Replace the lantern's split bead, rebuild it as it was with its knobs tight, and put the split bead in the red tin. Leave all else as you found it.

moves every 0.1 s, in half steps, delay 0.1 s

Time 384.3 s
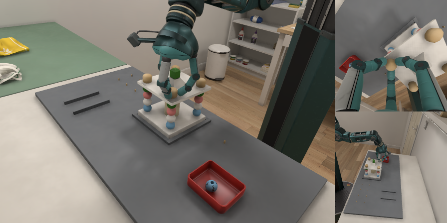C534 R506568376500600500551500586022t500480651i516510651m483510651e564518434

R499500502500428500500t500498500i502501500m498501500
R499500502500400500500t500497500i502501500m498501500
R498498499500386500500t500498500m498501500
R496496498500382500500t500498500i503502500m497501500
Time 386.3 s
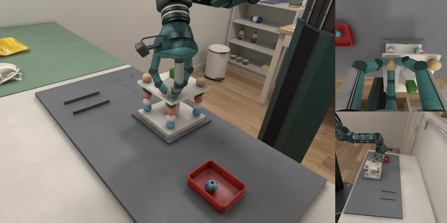C534 R506568376500600501490499599020t500481652i515509652m484509652e557515432

R500498500497590501500t500503499i496498498m505497498
R500498500497560501500t500499500i501500500m499500500
R500498500500514500500t500499500m499501500
R500500500502470501500t500498500i501501500m499501500
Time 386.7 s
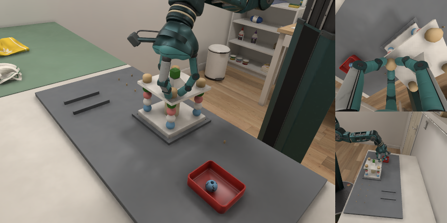C534 R506568376500600500551500586023t500480652i517510652m483510652e564518435

R499502502503428499500t500498500i502501500m499501500
R499502502501400498500t500495500i505503500m496502500
R500500500498384499500t500495500i505503500
R500500500498382499500
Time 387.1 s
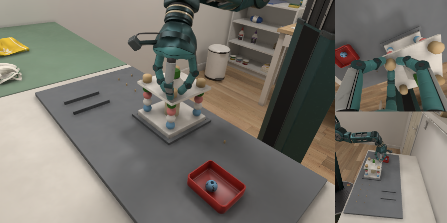C534 R506568376500600501511499599028t500477652i519511652m480511652e560516434

R498500499500382500500m498501500
R498498499500382500500t500503500i498499500m502499500
R499498497500382500500t500507500i497498500m504498500
R501498498501390498500t500504500
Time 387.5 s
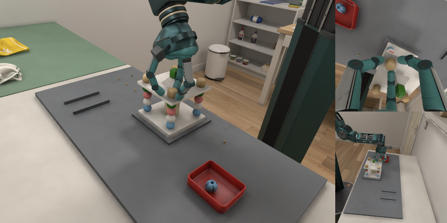C534 R506568376499600500433499574035t500474652i522513652m478513652e548508427

R501498498501422498500t500504500i497498500m504498500
R500498500501460498500t500504500i497498500m504498500
R502500501500492500500i497498500m504498500
R499500502500518500500t500499500i497498500m501500500
